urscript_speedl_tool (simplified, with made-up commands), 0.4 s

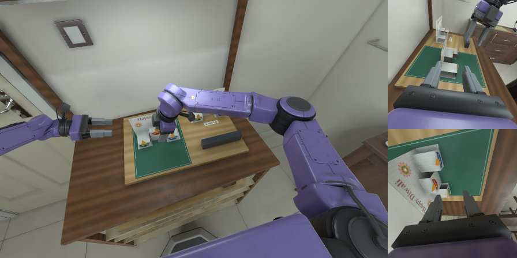R -136 505 383, -35 93 8, 29 19 -94, 50. L -350 496 406, 90 34 28, 29 0 -96, 50. Base. Head -15 51. Camera 667, 0 78 63, 100 0 0

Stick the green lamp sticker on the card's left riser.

right: speedl(in_tool([0.161, 0.083, -0.092, 0.40, 0.00, -0.12]), a=5)
right: rq_move(120)
left: speedl(in_tool([0.015, 0.058, -0.052, -0.01, 0.00, 0.00]), a=5)
left: rq_move(118)
set_base([0.000, 0.000, 0.000])
set_head([0.00, 0.00])
